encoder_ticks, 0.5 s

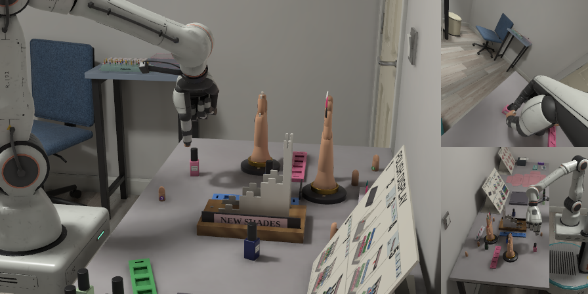R joints -33 -5 120 23 67 -106, 345 347 135, -1 0 -100, -18 98 0, 0, tips 22 52 176, 22 85 178, 9 62 92, -14 58 81, -31 58 74. Torso joints 389. Base. Camera 696 -1104 627, -17 93 -33, 98 18 -1
1668,1995,3412,2314,2808,839,0,22,52,176,22,85,178,9,62,92,-14,58,81,-31,58,74,389,0,0,2048

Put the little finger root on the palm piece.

1594,1950,3387,2204,2575,1418,0,23,62,174,24,76,175,9,64,89,-15,62,79,-31,59,72,389,0,0,2048
